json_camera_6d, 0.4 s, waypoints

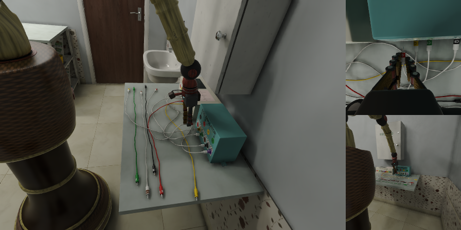R 77 33 869, 2 78 62, 19 61 -77, 11. Base. Camera 604, 11 -79 -60
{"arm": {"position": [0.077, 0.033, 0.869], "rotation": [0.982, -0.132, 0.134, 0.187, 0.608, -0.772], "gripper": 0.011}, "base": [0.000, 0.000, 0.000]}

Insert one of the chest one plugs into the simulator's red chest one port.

{"arm": {"position": [0.081, 0.037, 0.873], "rotation": [0.982, -0.137, 0.133, 0.189, 0.608, -0.771], "gripper": 0.000}, "base": [0.000, 0.000, 0.000]}
